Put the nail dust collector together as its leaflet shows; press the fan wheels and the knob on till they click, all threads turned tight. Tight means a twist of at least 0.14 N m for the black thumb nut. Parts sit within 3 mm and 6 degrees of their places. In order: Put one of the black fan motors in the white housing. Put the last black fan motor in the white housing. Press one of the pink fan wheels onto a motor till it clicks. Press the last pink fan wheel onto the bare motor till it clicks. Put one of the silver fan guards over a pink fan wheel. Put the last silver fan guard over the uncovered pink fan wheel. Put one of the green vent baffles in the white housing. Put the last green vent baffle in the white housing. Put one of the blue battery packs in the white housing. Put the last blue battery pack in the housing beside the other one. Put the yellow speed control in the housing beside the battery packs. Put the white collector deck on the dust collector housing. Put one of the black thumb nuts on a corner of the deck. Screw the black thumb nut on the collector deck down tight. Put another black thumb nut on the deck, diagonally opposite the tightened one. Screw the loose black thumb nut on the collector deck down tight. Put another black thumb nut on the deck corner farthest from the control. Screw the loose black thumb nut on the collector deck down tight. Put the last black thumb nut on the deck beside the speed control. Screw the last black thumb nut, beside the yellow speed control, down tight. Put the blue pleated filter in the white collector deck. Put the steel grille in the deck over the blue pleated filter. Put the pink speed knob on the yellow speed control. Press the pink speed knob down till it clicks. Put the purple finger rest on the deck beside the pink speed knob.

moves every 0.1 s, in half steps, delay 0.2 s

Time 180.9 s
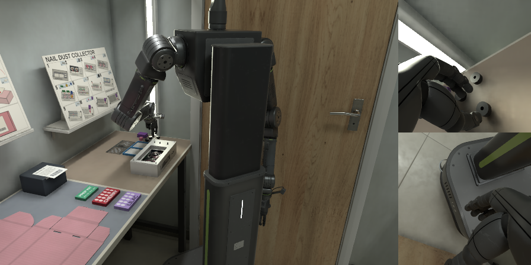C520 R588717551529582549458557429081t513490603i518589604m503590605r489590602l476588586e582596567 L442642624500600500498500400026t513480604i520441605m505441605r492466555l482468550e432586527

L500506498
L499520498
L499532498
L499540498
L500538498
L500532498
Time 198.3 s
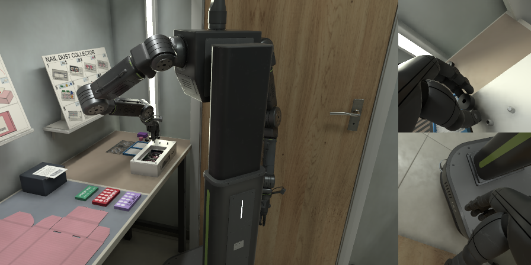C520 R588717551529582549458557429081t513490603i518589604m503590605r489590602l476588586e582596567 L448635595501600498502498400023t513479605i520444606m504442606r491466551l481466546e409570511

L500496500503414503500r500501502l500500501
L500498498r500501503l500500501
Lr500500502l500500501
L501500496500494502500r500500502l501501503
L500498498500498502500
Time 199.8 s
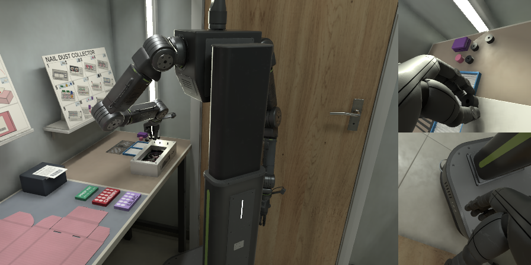C520 R588717551529582549458557429081t513490603i518589604m503590605r489590602l476588586e582596567 L447635595500600500552500415014t513474605i520448605m506447605r492467554l482467549e419580511

L500500498500608500500r500500498l500500498e430426493
L499498498500626498500r500500498
L499498496500628498500
L499498496501626496500r500500498l500500498
L499498498501618496500
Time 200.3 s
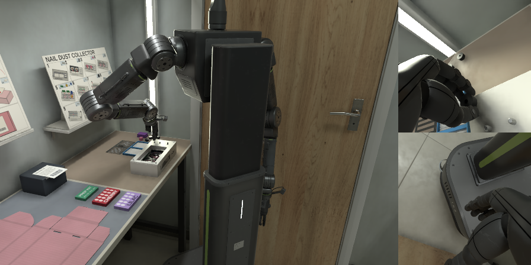C520 R587717551529582549458557429081t513490603i518589604m503590605r489590602l476588586e582596567 L448635595499600499494499400013t513473605i520448606m504447605r492467551l482467547e410571511

L494498499500608498500
L494498500502600500500m501508497r500499498l500499498
L496498501502604500500
L498498501500616498500
L500498500499628496500
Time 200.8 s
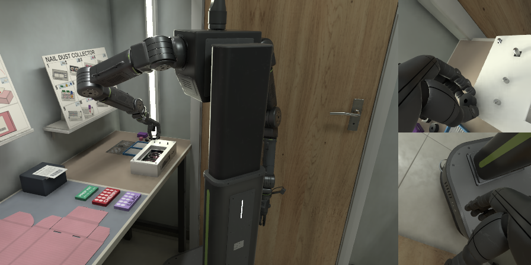C520 R588717551529582549458557429081t513490603i518589604m503590605r489590602l476588586e582596567 L447636595498600500419498442012t513472605i521448606m505446605r492466549l482466544e402552526

L500498500499632496500t501488496i498509497r500499499l500499499e546518586
L502498500499634498500
L502498500499630498500e560492606
L502496499498598500500
L500496498498558500500t500486495r499499499
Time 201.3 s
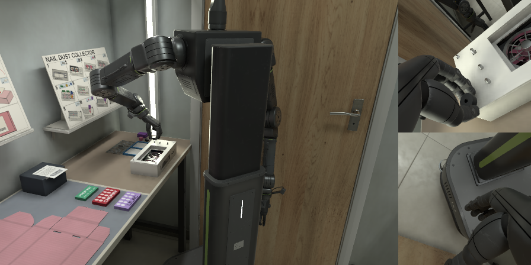C520 R587717551529582549458557429081t513490603i518589604m503590605r489590602l476588586e582596567 L447636595500600501405500530013t514473605i521448606m505447605r492465547l481465543e411556542

hold
hold
hold
hold
hold
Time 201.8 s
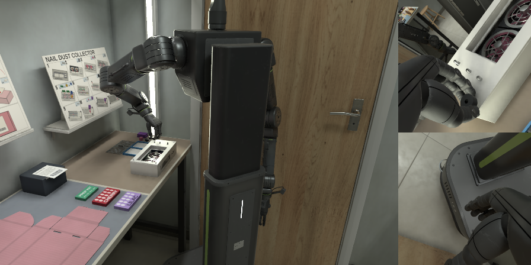C520 R588717551529582549458557429081t513490603i518589604m503590605r489590602l476588586e582596567 L447635595501600500415501553013t513473605i521449606m505447605r491464547l481465543e414554548

hold
L500496498
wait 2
L501496496500498500500t500492498i499504499m500504499e497490503
L501496496501488502500t500499500i500501500m500501500e492486500
L501496496501454502500t500501500i500499500m500499500
L501496496500414500500t500501500i500498500m500498500
L501498496500384500500t500501500i500498500e446492420
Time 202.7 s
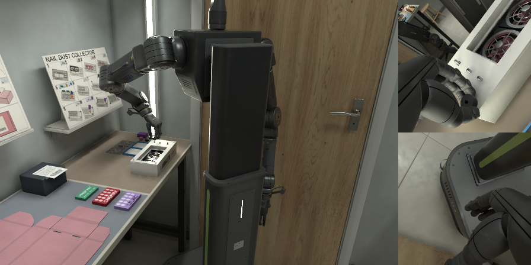C520 R588717551529582549458557429081t513490603i518589604m503590605r489590602l476588586e582596567 L447635595500600500411500546015t513475605i521448606m505446606r491464547l481465543e413553548

L499498496500370498500t500502500i500497500m500497500
L499498498502366499500t500504500i500495500m500496500r500500501l500501502e450474421
L500498498502368499500m500497499r500501503
L502496499502386499500i499498499r500502506l501502505
L505496497503408497500i499500500m500501500l501501502e480458489
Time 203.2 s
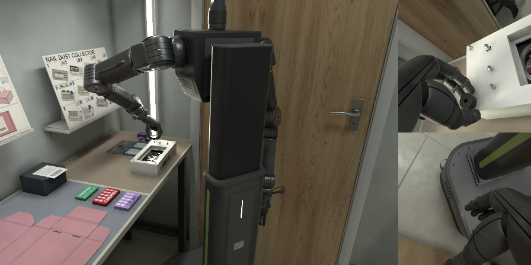C520 R587717551529582549458557429081t513490603i518589604m503590605r489590602l476588586e582596567 L446635595498600499408498461024t513479605i521443606m505442606r491465548l481465544e403549532

L509494496503424495500m500501500r500500502l501502503e489500470
L511496497501428494500r500500502l501501502e497548437
L509498496501412496500
L500498500502390500500
L491498502503372503500t500500499r500500502l500500501
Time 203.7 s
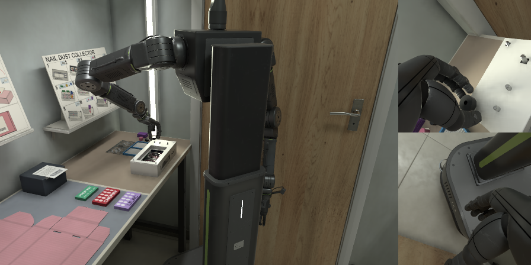C520 R588717551529582549458557429081t513490603i518589604m503590605r489590602l476588586e582596567 L449635594501600498447499415024t513479605i520443606m505442605r491466553l482468548e401551523

L491496504505362505500e556606450
L493496504503360505500
L497496503503368503500l500499501
L498498500503406503500
L501500496501448502500
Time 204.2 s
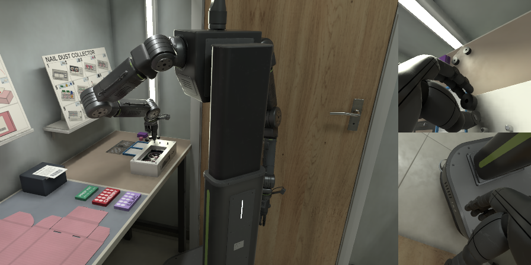C520 R587717551529582549458557429081t513490603i518589604m503590605r489590602l476588586e582596567 L447635595501600499536499407024t513479604i520443606m505442605r491466555l482468550e412572514

hold
L501500496
hold
hold
hold
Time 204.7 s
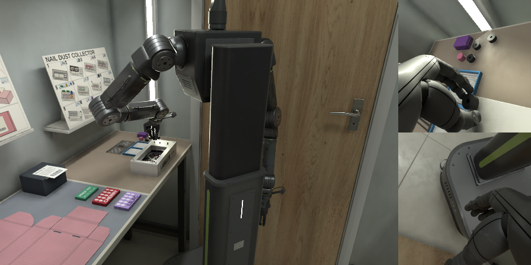C520 R588717551529582549458557429081t513490603i518589604m503590605r489590602l476588586e582596567 L447635595500600500556500417024t513479604i520443606m505442605r491466555l482467550e416577515

hold
L500500500
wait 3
L502500499500502500500t500499500i500504499m500503500
L502500499500504500500t500496500i500507499m500505500
L500500498500506500500i500506500m500505500
L500500498500506500500i500504500m500505500
L500500498500508500500t500497501i500499500m500499500
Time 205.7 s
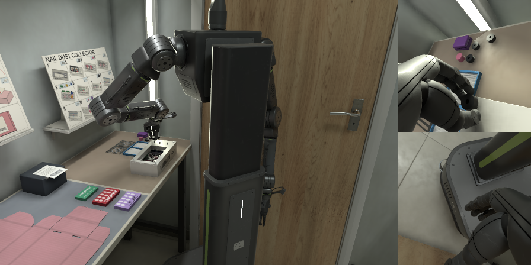C520 R588717551529582549458557429081t513490603i518589604m503590605r489590602l476588586e582596567 L447635595500600500555500416018t513477604i520447605m505446605r491466555l482467550e416577515

L500500498500514500500m500499500
L501500496500548500500t500501500i500501500m500501500e469468490
L500500498500586500500t500496498i499505499m500505498l500500499
L500498498500614500500t501491497i499507499m500507498r500500498l500500498
L501498496500626498500t501487496i499508498m499508497l501500498e437408513
